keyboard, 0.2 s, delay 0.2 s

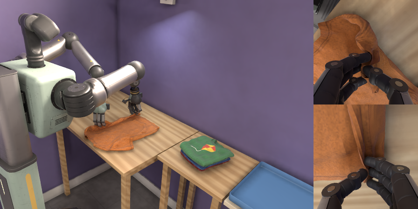R -92 749 1428, 8 99 7, -69 0 72, 0, tips 0 -6 143, 23 7 145, 0 12 147, -23 7 146. L -285 728 1227, 0 100 1, 6 0 100, 0, tips 0 4 143, 23 -1 144, 0 -13 148, -23 -1 143. Base. Camera 788, 3 43 90, 100 -6 0

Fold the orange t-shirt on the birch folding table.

R> d1 f1 s1 L> d2 f2 s2 e1
